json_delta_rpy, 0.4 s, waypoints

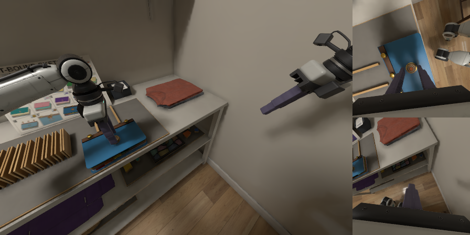R 457 -343 186, 31 33 -89, 10 -94 -31, 0. L 473 223 75, 0 -1 -100, -92 -39 0, 45. Base. Camera 154 -6 436, 75 -5 -66, -7 -100 0

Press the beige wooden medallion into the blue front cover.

{"right": {"position": {"x": -0.2, "y": 0.0, "z": -0.2}}, "left": {"position": {"x": 0.0, "y": 0.0, "z": -0.2}, "grip": 0.05}, "base": {"forward": 0.3, "left": -0.1, "turn_left": 0.0}}
